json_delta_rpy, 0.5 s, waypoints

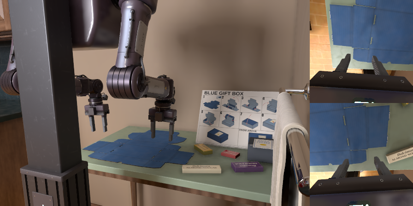R 310 -177 898, 0 6 -100, -1 -100 -6, 69. L 323 156 899, -1 -6 -100, -1 -100 6, 59. Base. Camera -649 -576 1226, 90 40 -17, 40 -92 -3

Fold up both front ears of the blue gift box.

{"right": {"position": {"x": -25.8, "y": 3.1, "z": -68.6}, "rotation": {"roll": 1.1, "pitch": 0.1, "yaw": -0.5}, "grip": 0.51}, "left": {"position": {"x": -32.9, "y": 10.2, "z": -68.7}, "rotation": {"roll": -1.1, "pitch": -0.1, "yaw": -0.5}, "grip": 0.51}, "base": {"forward": 0.1, "left": 0.0, "turn_left": 0.0}}
